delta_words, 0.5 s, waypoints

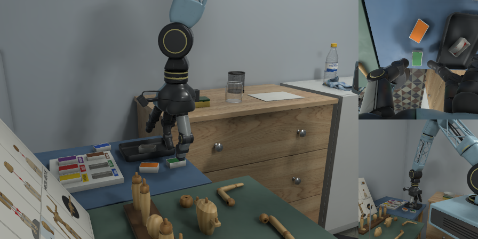R -15 295 763, -3 100 5, -41 -6 91, 46, tips 0 -36 176, 30 124 157, 0 34 178, -30 122 160. Base. Camera 349, 0 28 96, 100 1 0

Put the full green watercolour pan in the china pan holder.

R right 2 down 2 tipaway 0 close 1t500499500i500500500m500500500r500503497 B500500500
